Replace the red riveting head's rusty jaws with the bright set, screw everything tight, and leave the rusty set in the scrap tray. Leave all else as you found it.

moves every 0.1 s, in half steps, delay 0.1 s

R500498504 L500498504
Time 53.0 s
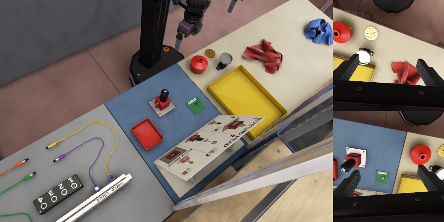C564 R551693427500600500563500578110e486614468 L618693492500600500563500578110e621599571

B500499500
B499495500
L499500502 B498491500
R496500500 B497486500
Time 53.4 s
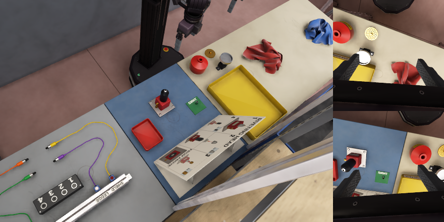C564 R550693427500600500562500578110e486614467 L617693491500600500563500578110e621599570

B496481500
B495477500
B495473500
B494469500
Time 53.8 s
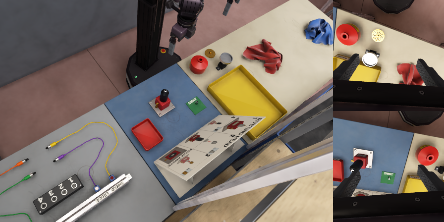C564 R542693420500600500563500578110e479614462 L610693485500600500563500578110e614599565

B493465501
B492461501
B491458500
B491455500
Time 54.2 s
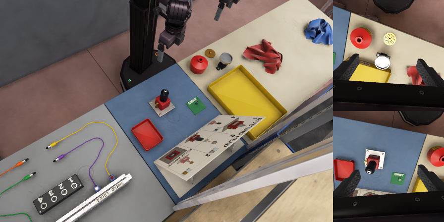C564 R530693410500600500562500578110e468614452 L597693475500600500562500578110e602599555

B490452500
B490449501
B490447501
B489445500
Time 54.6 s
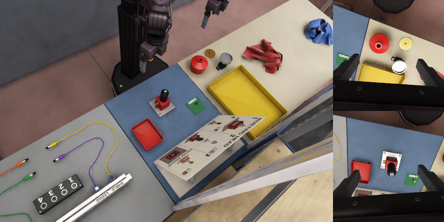C564 R513693396500600500562500578110e451614438 L580693460500600500562500578110e586599541

B488443500
B488442501
B488441501
B488441500
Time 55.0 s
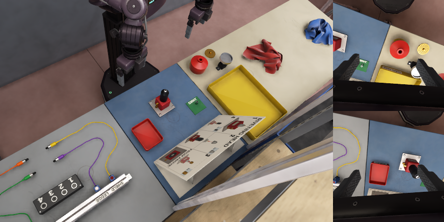C564 R493693379500600500562500578110e431614421 L560693444500600500562500578110e566599525

B488441500
B488441500
B488442501
B489443501
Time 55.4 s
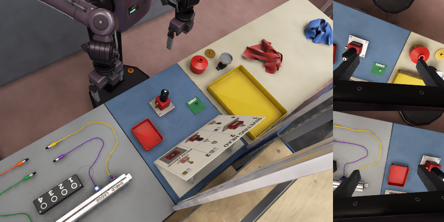C564 R473694361500600500562500578110e411614403 L540693426500600500562500578110e545599507

B489444501
B489445500
B489447500
B490450500
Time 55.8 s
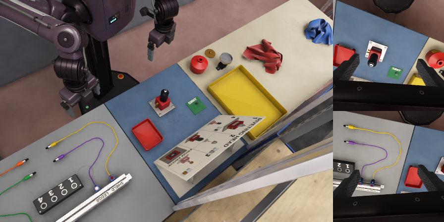C564 R454693345500600500562500578110e391614387 L520693410500600500562500578110e526599491

B490452501
B491455501
B492459500
B493462500
